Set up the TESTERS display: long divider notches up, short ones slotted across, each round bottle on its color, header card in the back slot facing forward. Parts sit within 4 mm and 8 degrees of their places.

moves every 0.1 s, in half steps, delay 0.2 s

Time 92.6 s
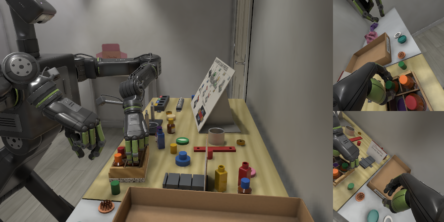C520 R454577382500600500600500498012t515533625i523560625m506560626r490540566l479539560e371550337 L471609432501600500483501599028t514475625i524433626m506432625r490458557l478458552e483552531

Lr500500503l501502504
Lr500500502l501501504
Lr500500502l501501503
Lr500500502l500500502
Lr500500502
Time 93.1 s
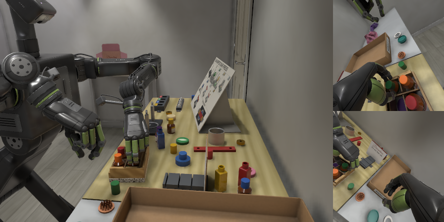C520 R454577382500600500600500498012t515533625i523560625m506560626r490540566l479539560e371550337 L471609432501600500483501599031t515476624i524430626m506430625r490459564l479461558e483552531

hold
L497498504
hold
hold
L499498504
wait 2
L498478502t500502500i500498500m500497500
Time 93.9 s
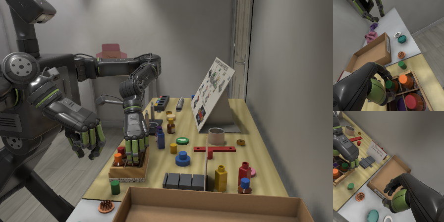C520 R454577382500600500600500498012t515533625i523560625m506560626r490540566l479539560e371550337 L471609432501600500483501599031t515476624i524430626m506430625r490459566l478461560e483552531

L499460506500498500500
L505452529500488500500t500502500i500498500e495468528
L515456557500478500500e489466553
L523470581500470498500
L524488591500466500500
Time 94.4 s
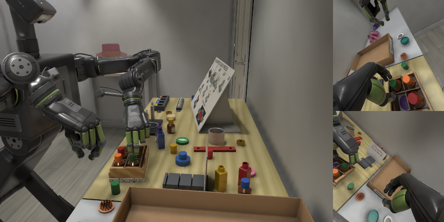C520 R454578382500600500600500498012t515533625i523560625m506560626r490540566l479539560e371549337 L472603434500600500480500598035t515478624i524428626m506428625r490459566l478461560e482548534

L525496593500464500500
L527498594502464500500
L527498594502464500500
L525498593502464498500e459498576
L525500593502464498500e456500572
